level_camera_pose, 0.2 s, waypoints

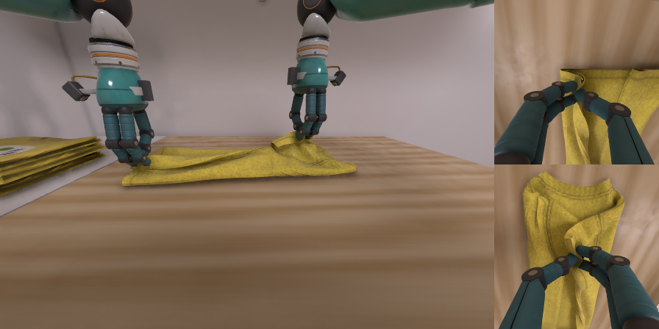R 129 77 384, 0 100 -3, 26 -2 -96, 0, tips 0 -6 142, 12 7 144, -12 7 145. L -202 107 295, 0 100 -1, -8 1 100, 0, tips 0 6 142, 12 -6 145, -12 -6 145. Base. Head 0 22. Camera 152, 0 38 93, 100 0 0
R532519346500600497526498404000t500500500i500500500m500500500 L449527324500600499492501600000t500500500i500500500m500500500 B500500500 E500500

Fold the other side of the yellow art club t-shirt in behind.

R532522346500600497530497405000t500516490i500487494m500486493 L449527325500600497492503600000t500484491i500515493m500515493 E500501
